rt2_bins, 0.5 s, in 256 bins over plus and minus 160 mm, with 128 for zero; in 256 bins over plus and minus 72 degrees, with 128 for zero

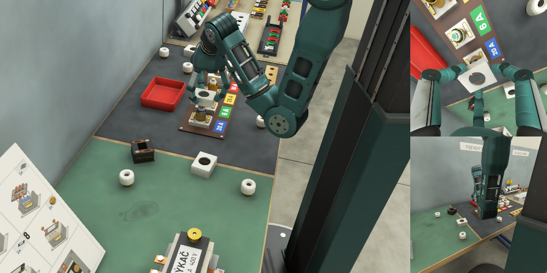R 279 -209 112, 0 1 -100, -20 98 1, 54, tips 0 -35 152, 30 17 152, -31 18 152. Base. Camera 423 771 749, -12 -77 -62, -99 10 8

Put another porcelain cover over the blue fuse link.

0 127 126 122 128 128 127 188 128 128 128 128 128 128 127 126 128 128 128 128
